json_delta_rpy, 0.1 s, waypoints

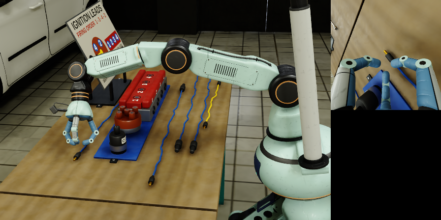R 647 180 45, -7 57 -81, 10 -81 -58, 26, tips 0 -21 133, 18 11 133, -19 11 133. Base. Camera 109 1418 770, 17 -89 -42, -98 -17 -3

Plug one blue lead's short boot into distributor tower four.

{"arm": {"position": {"x": 1.1, "y": 6.4, "z": -24.0}, "rotation": {"roll": -0.3, "pitch": 0.3, "yaw": 1.3}, "thumb": {"thumb_x": 0.0, "thumb_y": -0.1, "thumb_z": 0.0}, "index": {"index_x": 0.4, "index_y": 0.1, "index_z": -0.5}, "middle": {"middle_x": -0.3, "middle_y": 0.0, "middle_z": 0.0}}, "base": {"forward": 0.6, "left": 0.6, "turn_left": 0.0}}
